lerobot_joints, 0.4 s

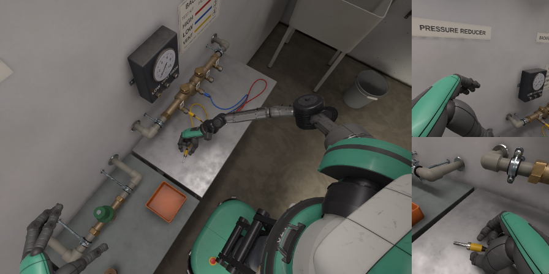R joints 40 47 -74 73 110 -21 -11, 488 -170 15, -14 52 -84, 97 23 -2, 13, tips 15 27 124, 15 66 125, 6 43 75, -10 41 66, -21 39 60. L joints 15 54 13 121 89 -59 26, 459 223 488, 21 -73 -65, -91 9 -40, 96, tips 15 12 123, 21 -106 124, 4 -106 125, -13 -107 122, -28 -104 102. Torso joints 407. Base. Camera 273 119 990, 17 -37 -91, -83 -55 7
{"right_j1.pos": 40.5, "right_j2.pos": 47.3, "right_j3.pos": -74.2, "right_j4.pos": 73.2, "right_j5.pos": 109.6, "right_j6.pos": -21.1, "right_j7.pos": -11.4, "right_grip.pos": 13, "right_thumb_x.pos": 15.2, "right_thumb_y.pos": 27.1, "right_thumb_z.pos": 124.5, "right_index_x.pos": 15.2, "right_index_y.pos": 65.8, "right_index_z.pos": 125.1, "right_middle_x.pos": 5.9, "right_middle_y.pos": 43.5, "right_middle_z.pos": 74.7, "right_ring_x.pos": -9.5, "right_ring_y.pos": 40.6, "right_ring_z.pos": 65.6, "right_little_x.pos": -21.4, "right_little_y.pos": 39.2, "right_little_z.pos": 59.8, "left_j1.pos": 14.6, "left_j2.pos": 53.7, "left_j3.pos": 13.4, "left_j4.pos": 121.0, "left_j5.pos": 89.3, "left_j6.pos": -59.4, "left_j7.pos": 26.0, "left_grip.pos": 100, "left_thumb_x.pos": 15.0, "left_thumb_y.pos": 12.0, "left_thumb_z.pos": 123.1, "left_index_x.pos": 21.1, "left_index_y.pos": -105.6, "left_index_z.pos": 124.2, "left_middle_x.pos": 4.0, "left_middle_y.pos": -106.2, "left_middle_z.pos": 125.3, "left_ring_x.pos": -12.6, "left_ring_y.pos": -106.9, "left_ring_z.pos": 121.5, "left_little_x.pos": -28.1, "left_little_y.pos": -104.4, "left_little_z.pos": 102.2, "t1.pos": 406.7, "forward.pos": 0.0, "left.pos": 0.0, "turn_left.pos": 0.0}

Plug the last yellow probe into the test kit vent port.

{"right_j1.pos": 39.3, "right_j2.pos": 46.1, "right_j3.pos": -73.0, "right_j4.pos": 71.2, "right_j5.pos": 110.8, "right_j6.pos": -21.5, "right_j7.pos": -13.9, "right_grip.pos": 6, "right_thumb_x.pos": 15.2, "right_thumb_y.pos": 33.1, "right_thumb_z.pos": 124.5, "right_index_x.pos": 15.1, "right_index_y.pos": 62.0, "right_index_z.pos": 125.2, "right_middle_x.pos": 5.8, "right_middle_y.pos": 43.4, "right_middle_z.pos": 74.6, "right_ring_x.pos": -9.6, "right_ring_y.pos": 40.7, "right_ring_z.pos": 65.6, "right_little_x.pos": -20.9, "right_little_y.pos": 39.3, "right_little_z.pos": 59.0, "left_j1.pos": 14.9, "left_j2.pos": 53.7, "left_j3.pos": 13.1, "left_j4.pos": 120.8, "left_j5.pos": 89.2, "left_j6.pos": -59.4, "left_j7.pos": 26.0, "left_grip.pos": 100, "left_thumb_x.pos": 15.0, "left_thumb_y.pos": 12.0, "left_thumb_z.pos": 123.1, "left_index_x.pos": 21.1, "left_index_y.pos": -105.6, "left_index_z.pos": 124.2, "left_middle_x.pos": 4.0, "left_middle_y.pos": -106.2, "left_middle_z.pos": 125.3, "left_ring_x.pos": -12.6, "left_ring_y.pos": -106.9, "left_ring_z.pos": 121.5, "left_little_x.pos": -28.1, "left_little_y.pos": -104.4, "left_little_z.pos": 102.2, "t1.pos": 406.7, "forward.pos": 0.1, "left.pos": 0.0, "turn_left.pos": 0.0}
